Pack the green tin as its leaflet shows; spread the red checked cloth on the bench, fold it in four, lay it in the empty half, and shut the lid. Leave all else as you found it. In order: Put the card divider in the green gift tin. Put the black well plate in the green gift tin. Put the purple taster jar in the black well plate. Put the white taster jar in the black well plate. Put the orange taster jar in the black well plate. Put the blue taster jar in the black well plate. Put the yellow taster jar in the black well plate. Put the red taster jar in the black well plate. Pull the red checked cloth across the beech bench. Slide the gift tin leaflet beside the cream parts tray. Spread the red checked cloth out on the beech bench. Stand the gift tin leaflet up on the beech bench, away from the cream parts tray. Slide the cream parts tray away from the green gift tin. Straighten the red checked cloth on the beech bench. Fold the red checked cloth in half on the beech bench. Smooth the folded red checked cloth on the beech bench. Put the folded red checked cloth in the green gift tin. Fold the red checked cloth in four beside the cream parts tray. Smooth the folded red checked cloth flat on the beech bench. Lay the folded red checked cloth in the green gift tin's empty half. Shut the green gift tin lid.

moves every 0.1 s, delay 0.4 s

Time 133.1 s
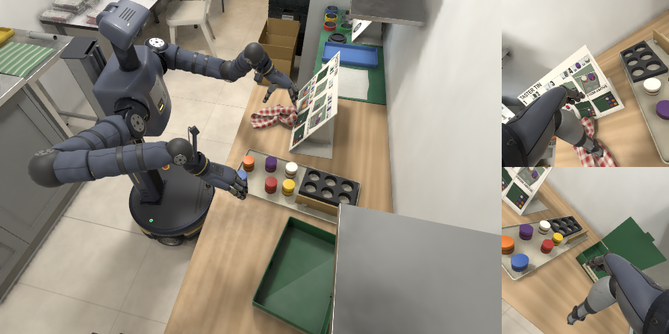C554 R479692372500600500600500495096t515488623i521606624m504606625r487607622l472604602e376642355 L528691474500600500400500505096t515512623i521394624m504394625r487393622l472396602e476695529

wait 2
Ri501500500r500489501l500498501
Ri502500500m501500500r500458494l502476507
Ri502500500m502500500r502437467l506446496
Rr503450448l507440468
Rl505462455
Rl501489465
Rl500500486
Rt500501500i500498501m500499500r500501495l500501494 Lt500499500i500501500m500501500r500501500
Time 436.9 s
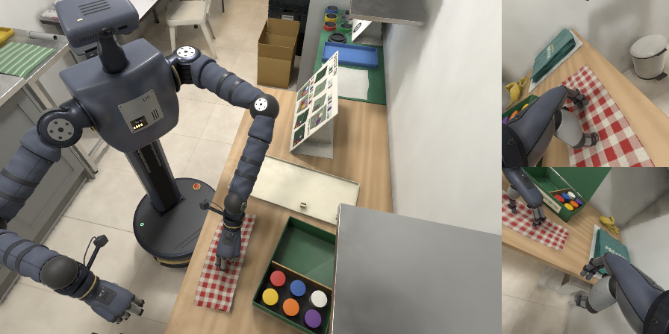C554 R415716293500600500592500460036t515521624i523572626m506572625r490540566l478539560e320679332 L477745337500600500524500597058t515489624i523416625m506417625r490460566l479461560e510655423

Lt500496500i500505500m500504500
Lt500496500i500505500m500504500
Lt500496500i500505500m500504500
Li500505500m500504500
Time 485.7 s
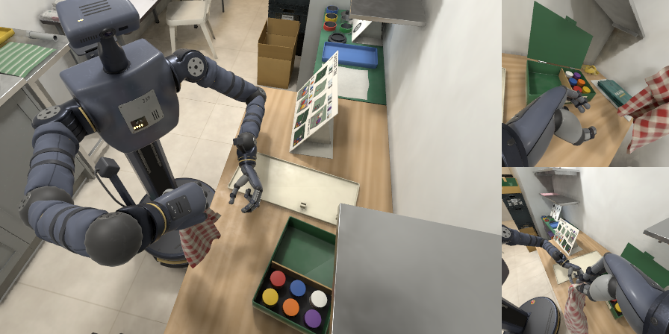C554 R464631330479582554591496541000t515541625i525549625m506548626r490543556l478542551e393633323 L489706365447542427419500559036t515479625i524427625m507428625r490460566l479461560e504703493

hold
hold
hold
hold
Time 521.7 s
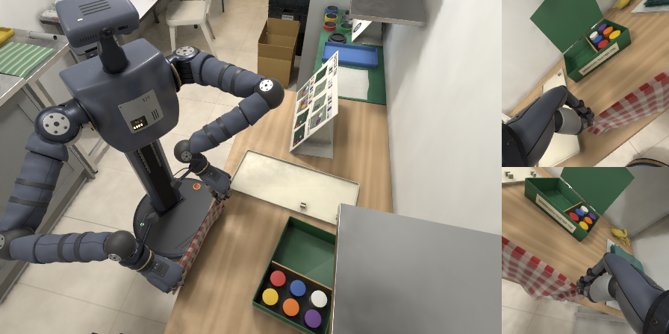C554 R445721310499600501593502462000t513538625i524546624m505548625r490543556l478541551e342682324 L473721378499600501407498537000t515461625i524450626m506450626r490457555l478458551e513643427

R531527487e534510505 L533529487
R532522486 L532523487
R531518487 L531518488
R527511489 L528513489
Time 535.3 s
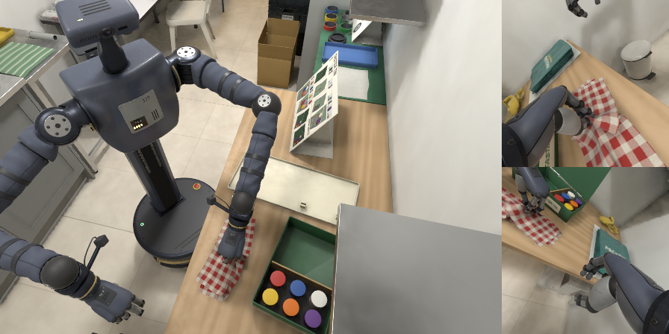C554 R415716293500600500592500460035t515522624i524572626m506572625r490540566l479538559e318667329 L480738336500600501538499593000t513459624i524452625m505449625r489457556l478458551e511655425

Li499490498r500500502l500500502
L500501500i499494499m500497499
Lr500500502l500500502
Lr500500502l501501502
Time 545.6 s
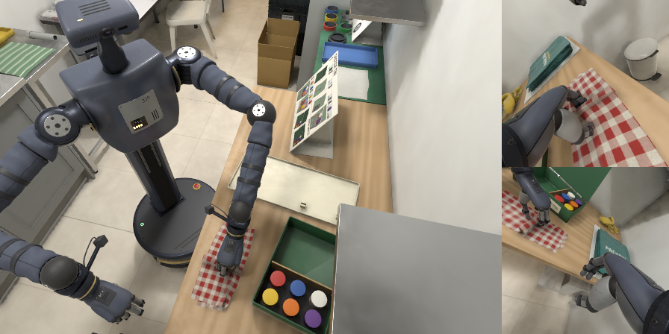C554 R415716293500600500592500460036t515521625i524572626m506572625r490540566l479538559e318667329 L479746332500600499535501594026t516471623i523429625m506431624r491460561l479461556e508659421

Lt501506499i500501500m500497500r500500502
Li500505500
Lm500497500
Li500503500
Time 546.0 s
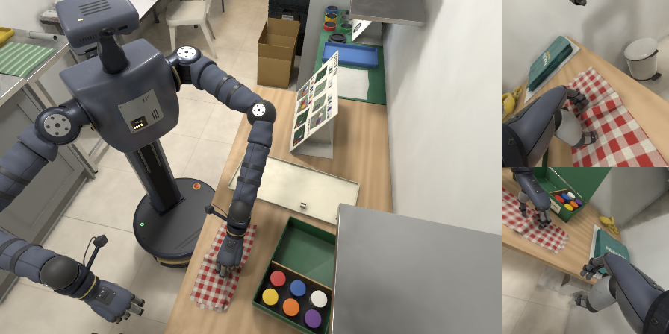C554 R415716293500600500592500460036t515521625i524572626m506572625r490540566l479538559e318667329 L479745332500600499535501594057t515488625i524413625m506418625r490460564l479461560e508659421

Lt500497501i500503501
Lt500496501
Lt500496501
Lt500496501
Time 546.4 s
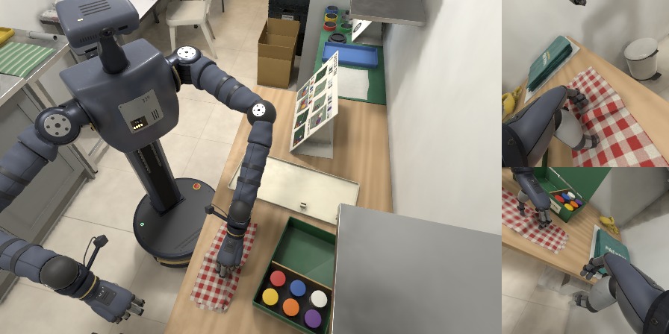C554 R415716293500600500592500460036t515521625i524572626m506572625r490540566l479538559e318667329 L479746332500600499535501594063t515494624i524415625m506417625r490460566l479461560e508659421

Lt500496500m500501500
Li500502500
hold
Li500502499
Lt499498500
Lt500495500i500506500m500505501
Lm500505500
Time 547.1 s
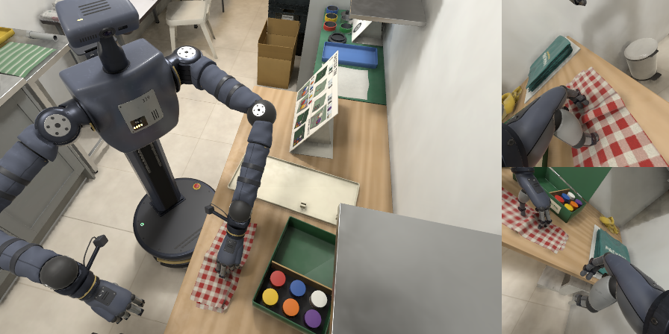C554 R415716293500600500592500460036t515521625i524572626m506572625r490540566l479538559e318667329 L479745332500600499535501594058t515489625i524416626m506416625r490460566l479461560e508659421

Li500505500m500505500
Lt500496500i500505500m500505500
Lt500496500i500505500m500505500
Lt500496500i500505500m500505500
Lt500495500i500505500m500505500
Lt500495500i500505500m500505500
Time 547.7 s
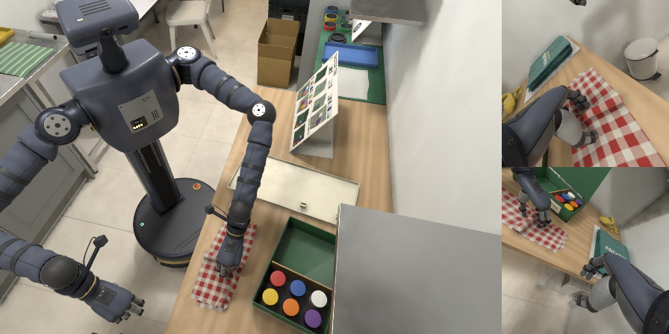C554 R415716293500600500592500460036t515521625i524572626m506572625r490540566l479538559e318667329 L479745332500600499535501594050t515486625i524422625m506420625r490460566l479461560e508659421

Lt500495500i500505500m500505500
Lt500495500i500506500m500505500
Lt500494500i500506500m500505500
Lt500494500i500506500m500505500
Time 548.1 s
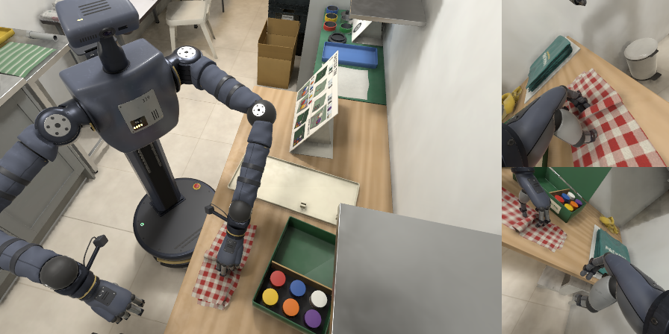C554 R415716293500600500592500460036t515521625i524572626m506572625r490540566l479538559e318667329 L479745332500600499535501594041t515484625i524428625m506427625r490460566l479461560e508659421

Lt500494500i500506500m500505500
Lt501493500i500506500m500505500
Lt501493500i500506500m500505500
Lt500493499i500507499m500505500
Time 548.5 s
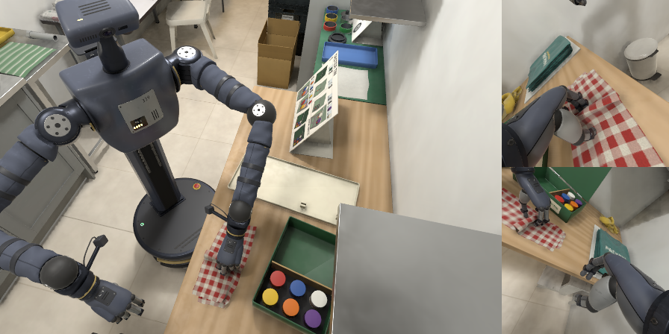C554 R415716293500600500592500460036t515521625i524572626m506572625r490540566l479538559e318667329 L479745332500600500535501594030t515479625i524434626m506433625r490460566l479461560e508659421

Lt500493499i499507499m500505500
Lt500493500i499507500m500505500
Lm500505500
Lt500494500i500507499m500505500
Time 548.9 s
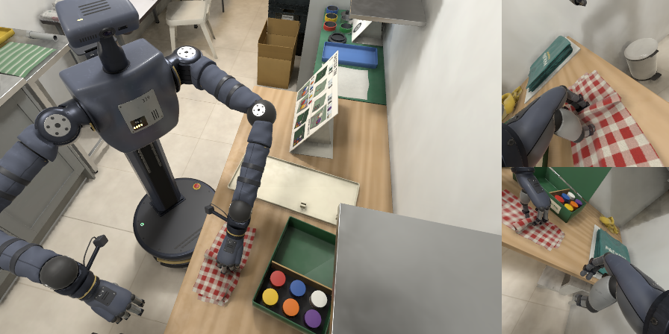C554 R415716293500600500592500460036t515521625i524572626m506572625r490540566l479538559e318667329 L479745332500600499535501594018t515473625i524440626m506439625r490460566l479461560e508659421

L501503501t500493499i500506498m500506499
Lt500495499m500507499
Lt500492498i499503499m500503498
Lt502479493i497508497m499509495r500500498l500500498
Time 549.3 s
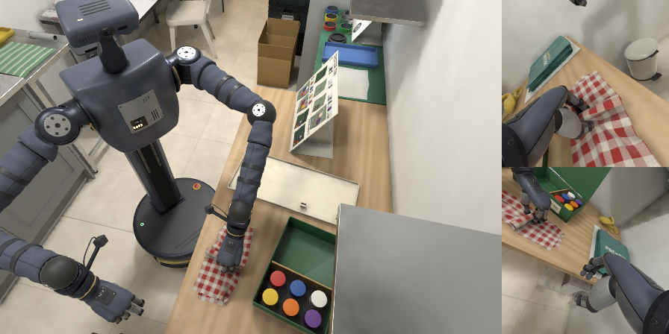C554 R415716293500600500592500460036t515521625i524572626m506572625r490540566l479538559e318667329 L478745332500600499535501594005t515466625i524447626m506445626r490460566l479461560e508659421

Lt503468487i495513494m498513492r500500497
Lt504464483i494515492m498515491l500500497
Li494515493r500500497
Lt504465484i493514493r500500497l501500498
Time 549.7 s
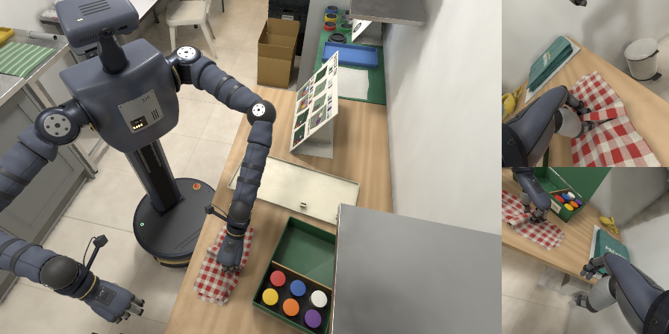C554 R415716293500600500592500460036t515521625i524572626m506572625r490540566l479538559e318667329 L479745331500600499535501594002t515467626i524452625m507447626r490460566l479461560e508659421

Li493515493l501499498
Li494516493r500500497l501499498
Lm497513493l500500498
Lr500499497l500500498
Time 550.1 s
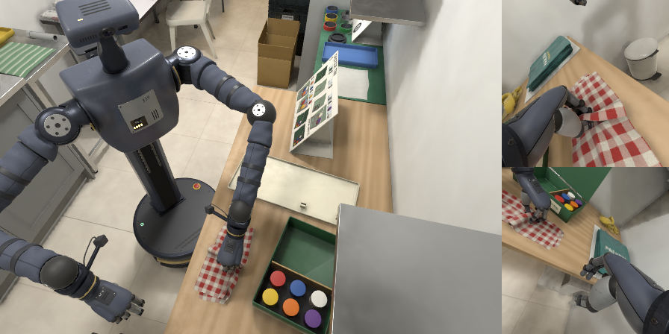C554 R415716293500600500592500460036t515521625i524572626m506572625r490540566l479538559e318667329 L479745332500600499535501594000t515464625i526452625m506449625r490460562l479460557e508659421

Li493515493l500500498
Lm497514492r499499498l500499498
Lr499499499
Lr499499499l500499499
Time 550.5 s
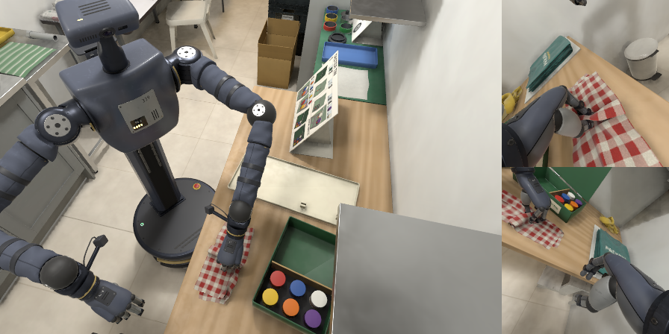C554 R415716293500600500592500460036t515521625i524572626m506572625r490540566l479538559e318667329 L479745332500600499535501594000t515465625i525452625m508450625r491460559l479460554e508659421

L501501501r500498499l500499499
L501496501
L501490500
L500483500
L499481501
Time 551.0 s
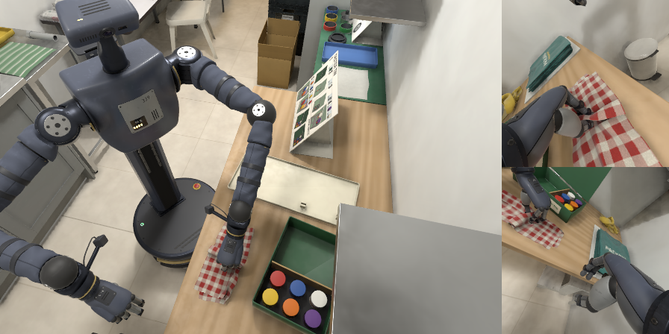C554 R415716293500600500592500460036t515521625i524572626m506572625r490540566l479538559e318667329 L479745332500600499535501594000t515465625i524452625m507450625r490458556l478459552e508659421

L500483500
L500487500
L500492500
hold
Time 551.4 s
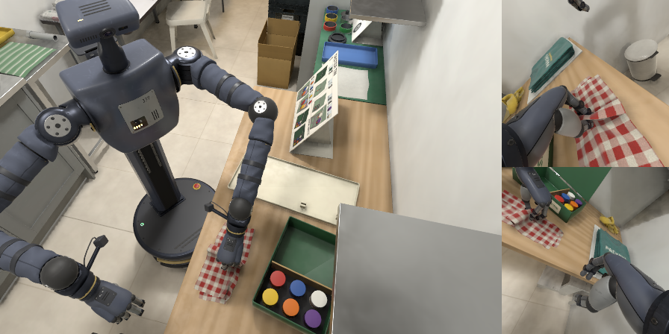C554 R415716293500600500592500460036t515521625i524572626m506572625r490540566l479538559e318667329 L479740332500600500534500594000t515465625i524452625m507450625r490457556l478458551e509657422

hold
L501499501
L501491502
L502481504e504484504
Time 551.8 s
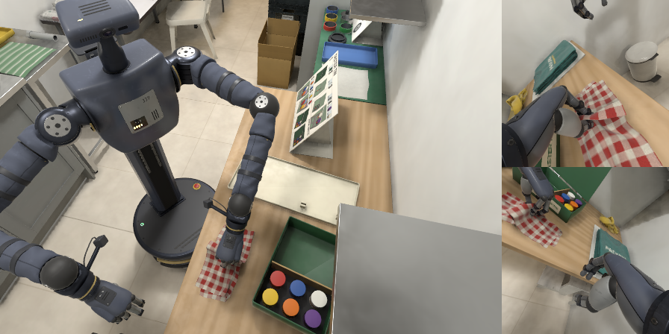C554 R415716293500600500592500460036t515521625i524572626m506572625r490540566l479538559e318667329 L479736332500600500535500594000t515465625i524452625m507450625r490457556l478458551e510653423

L503471508
L504465514
L507464520
L510466526
L512471533e515478533
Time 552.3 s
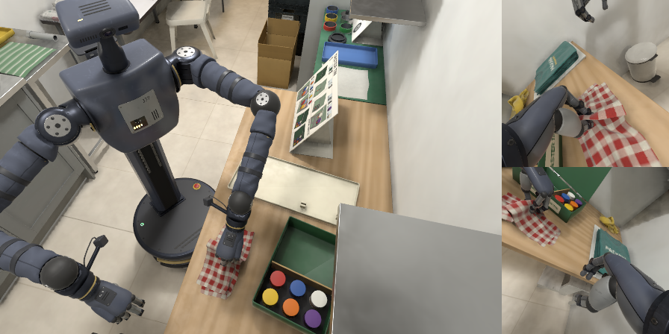C554 R415716293500600500592500460036t515521625i524572626m506572625r490540566l479538559e318667329 L479732333500600500535500594000t515465625i524452625m507450625r490457556l478458551e511650424

L514476538e515479539
L515480541e514484542
L515482542e513489544
L515483541e511492545
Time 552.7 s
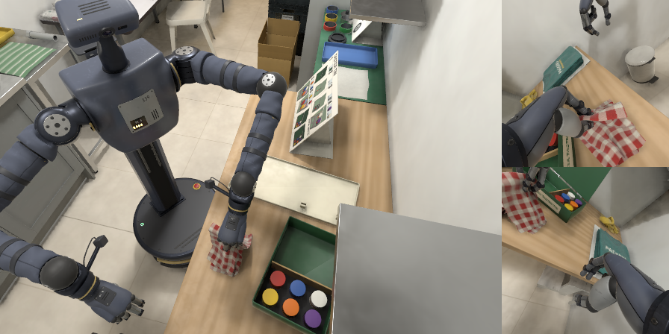C554 R415716293500600500592500460036t515521625i524572626m506572625r490540566l479538559e318667329 L482717341500600499534501594000t515465625i524452625m507450625r490457556l478458551e516640433

L515484539e508495543
L512488531e505497535
L508492521
L504497511
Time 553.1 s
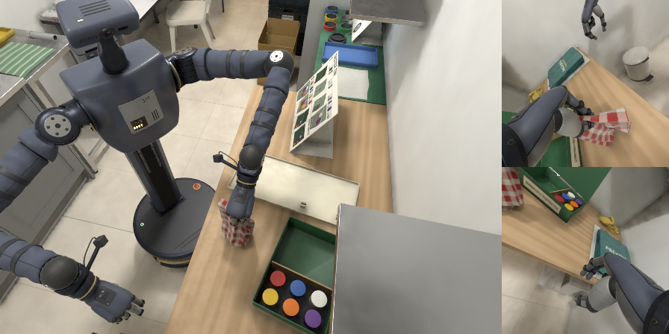C554 R415716293500600500592500460036t515521625i524572626m506572625r490540566l479538559e318667329 L488708357500600499534501594000t515465625i524452625m507450625r490457556l478458551e522632451

L501499503
hold
hold
hold
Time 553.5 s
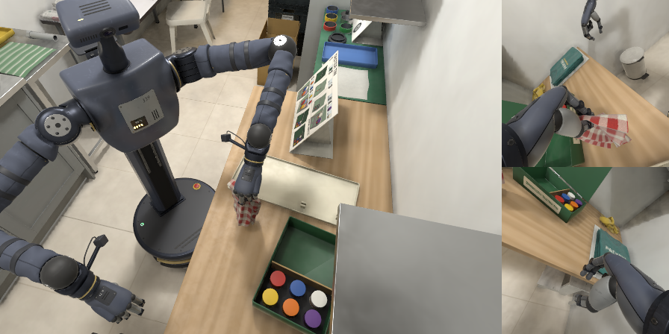C554 R415716293500600500592500460036t515521625i524572626m506572625r490540566l479538559e318667329 L493703371500600499535501594000t515465625i524452625m507450625r490457556l478458551e524631466

hold
hold
hold
hold
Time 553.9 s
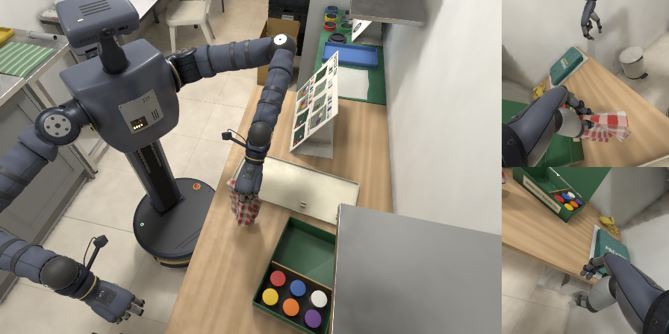C554 R415716293500600500592500460036t515521625i524572626m506572625r490540566l479538559e318667329 L493702372500600500535500594000t515465625i524452625m507450625r490457556l478458551e525631467

hold
hold
L497507492
L494516483
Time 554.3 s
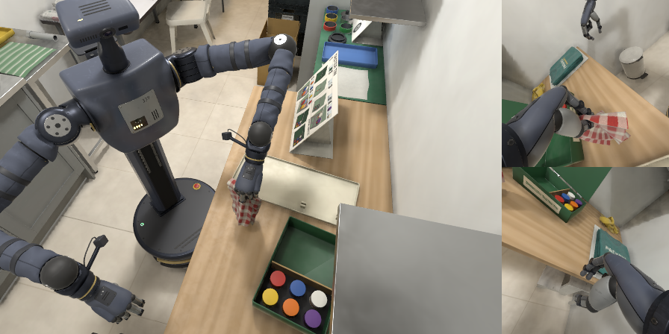C554 R415716293500600500592500460036t515521625i524572626m506572625r490540566l479538559e318667329 L493702372500600500535500594000t515465625i524452625m507450625r490457556l478458551e525631467

L491524474
L489528469
L488530468e492512459
L487531468e490513460
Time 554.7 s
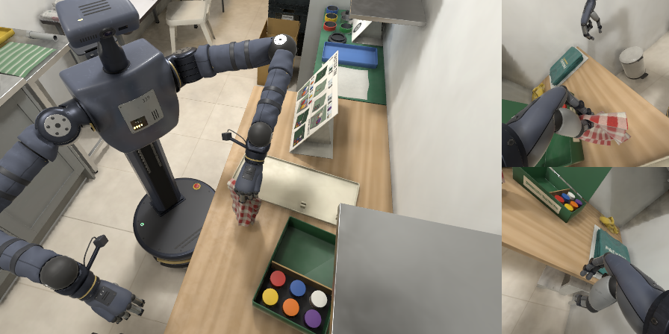C554 R415716293500600500592500460036t515521625i524572626m506572625r490540566l479538559e318667329 L493703371500600500535500594000t515465625i524452625m507450625r490457556l478458551e524631465

L488531468e488516461
L488531468
L488531468
L488530467
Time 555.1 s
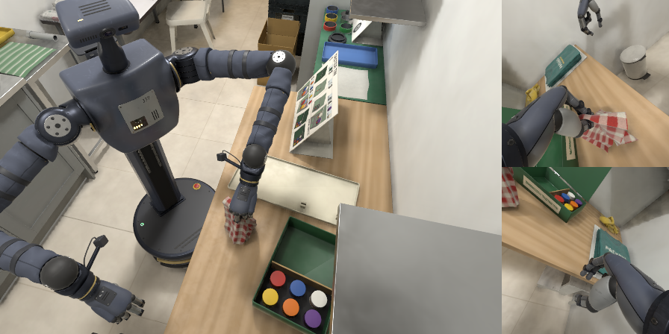C554 R415716293500600500592500460036t515521625i524572626m506572625r490540566l479538559e318667329 L489715358500600500535500594000t515465625i524452625m507450625r490457556l478458551e522636450

L489529467
L489528468
L489523468
L489517469
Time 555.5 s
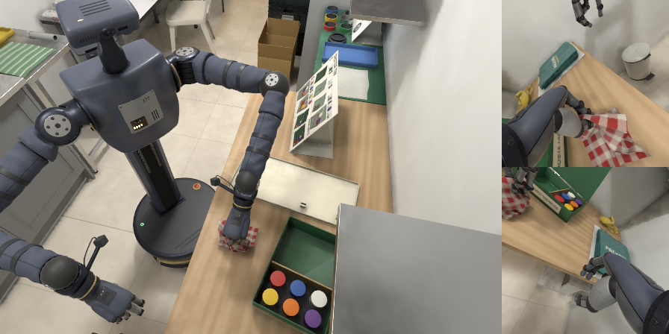C554 R415716293500600500592500460036t515521625i524572626m506572625r490540566l479538559e318667329 L483728345500600500535500594000t515465625i524452625m507450625r490457556l478458551e517644434

L490512473e478516478
L492508478
L496504487
hold
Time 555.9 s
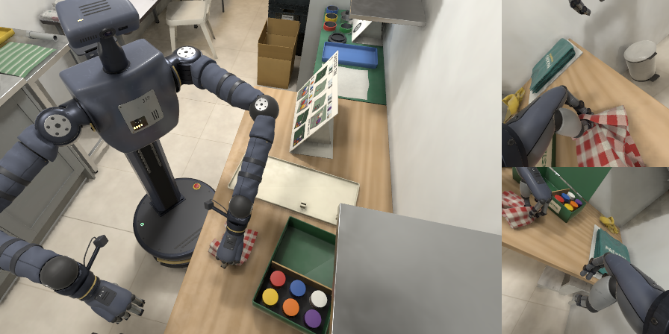C554 R415716293500600500592500460036t515521625i524572626m506572625r490540566l479538559e318667329 L478740331500600500535500594000t515465625i524452625m507450625r490457556l478458551e508657421

hold
hold
hold
hold
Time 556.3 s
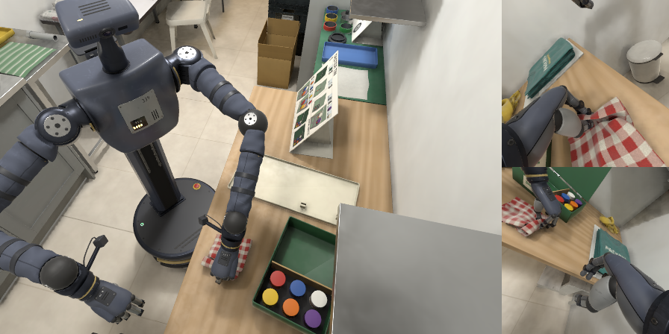C554 R415716293500600500592500460036t515521625i524572626m506572625r490540566l479538559e318667329 L475744321500600500535500594000t515465625i524452625m507449625r490457556l478458551e501663414

L499500497t504469487i495512495m498511494r500500501
L498500494t502488495i499497500m499496499r500502503l500500502
L497500493t501510499i502477502m500482500r500501505l501503505
L497500493t501519500i503476501m501477501r500502505l501503507
L497499493t500523501i501477499m500478501r500501504
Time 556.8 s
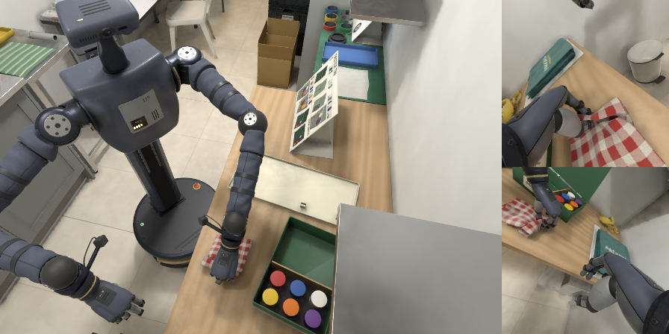C554 R415716293500600500592500460036t515521625i524572626m506572625r490540566l479538559e318667329 L475744321500600500535500594000t515465625i524452625m507449625r490457556l478458551e501663414

L497499493t500513500i500489498m500489500l500500504
L497499493t500504500i500496499r500500502l500500502
L497500493r500500502
L498499492r500500502
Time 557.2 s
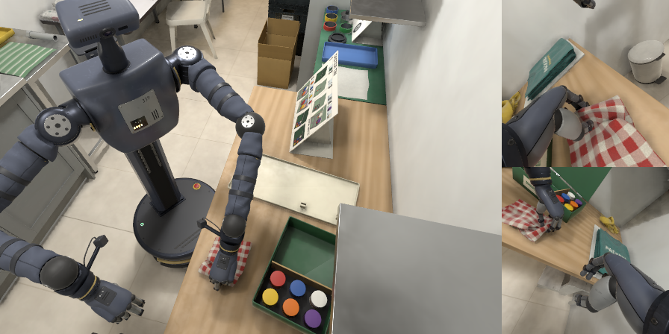C554 R415716293500600500592500460036t515521625i524572626m506572625r490540566l479538559e318667329 L474744318500600500535500594022t515471624i524434627m506434625r490459561l479461556e498664412

L497499493r500500502
L497499493
L498500493
L497499493
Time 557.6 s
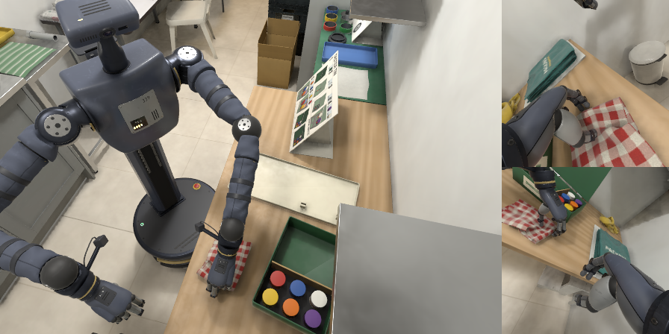C554 R415716293500600500592500460036t515521625i524572626m506572625r490540566l479538559e318667329 L473743315500600500535500594045t515484624i524423625m506423625r490459564l479461560e495666410

L497499493e492507497
L497499493e492509497
L497499494e492507497
L499491497e500500501
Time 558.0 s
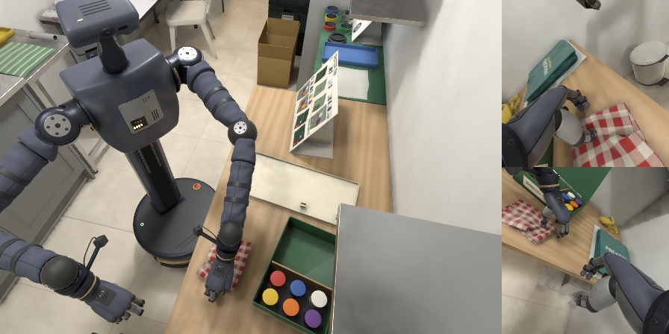C554 R415716293500600500592500460036t515521625i524572626m506572625r490540566l479538559e318667329 L472743312500600500535500594045t515483625i524423625m506423625r490460566l479461560e492667408

L501482501e509495505
L505479510e520492512
L508481519e527489517
L509487522
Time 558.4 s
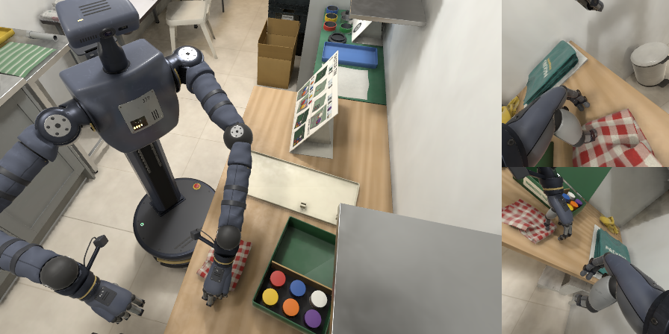C554 R415716293500600500592500460036t515521625i524572626m506572625r490540566l479538559e318667329 L470743309500600500535500594045t515483625i524423625m506423625r490460566l479461560e489670406

L507493520
L504497512
hold
hold
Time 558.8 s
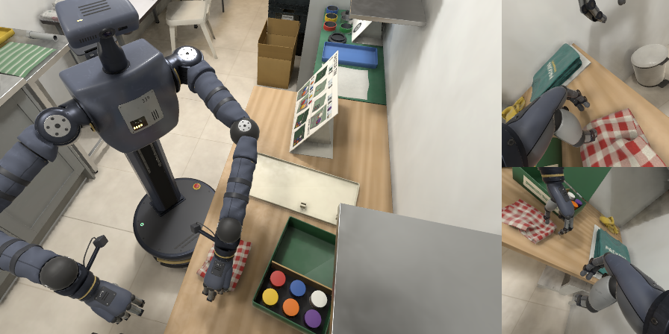C554 R415716293500600500592500460036t515521625i524572626m506572625r490540566l479538559e318667329 L472735313500600499534501594045t515483625i524423625m506423625r490460566l479461560e496667411

hold
L500508498500502500500t500502500i500498500m500498500
L499516496501504500500
L498523495501505500500t500502500i500498500
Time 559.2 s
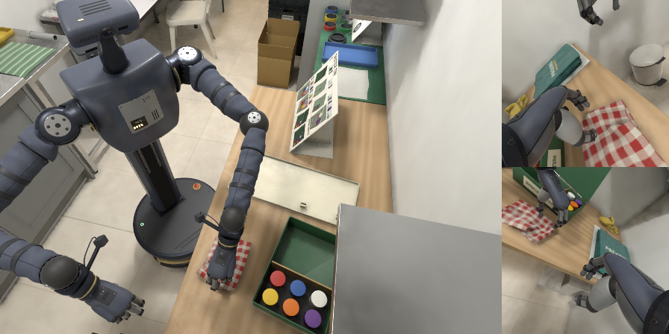C554 R415716293500600500592500460036t515521625i524572626m506572625r490540566l479538559e318667329 L474733319500600499535501594045t515483625i524423625m506423625r490460566l479461560e502665415

L499524494501505500500
L499521496
L500515499500501499500
hold
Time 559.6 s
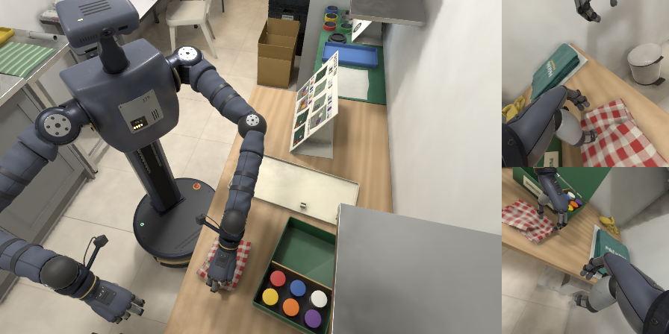C554 R415716293500600500592500460036t515521625i524572626m506572625r490540566l479538559e318667329 L474737318500600500537500593048t515485625i524422625m506421625r490460566l479461560e499668414

L500502501
hold
hold
L501502500t500495500i500504500m500504500
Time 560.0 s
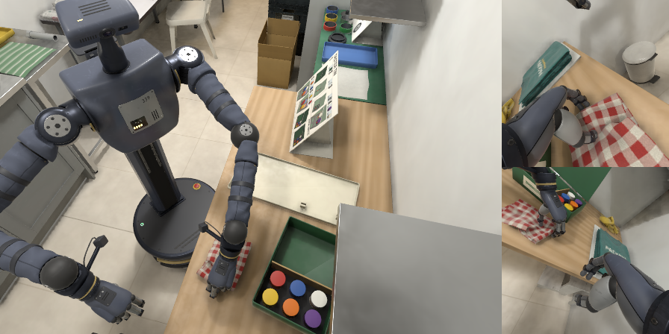C554 R415716293500600500592500460036t515521625i524572626m506572625r490540566l479538559e318667329 L473745316500600501542499591049t515486625i524421625m506421625r490460566l479461560e494674412

Li500505500m500505500
Lt500495500i500505500m500505500
Lt500495500i500505500m500505500
Lt500495500i500505500m500505500
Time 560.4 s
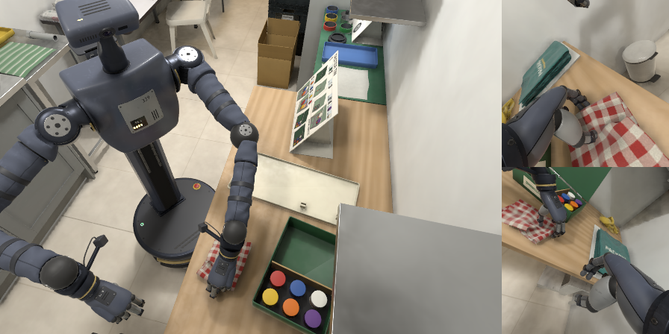C554 R415716293500600500592500460036t515521625i524572626m506572625r490540566l479538559e318667329 L473745316501600501542498591049t515485624i524421625m506421625r490460566l479461560e494674412

Li500505500m500505500
Lt500494500i500505500m500505500
Li500505500m500505500
Lt500493499i500505500m500505500
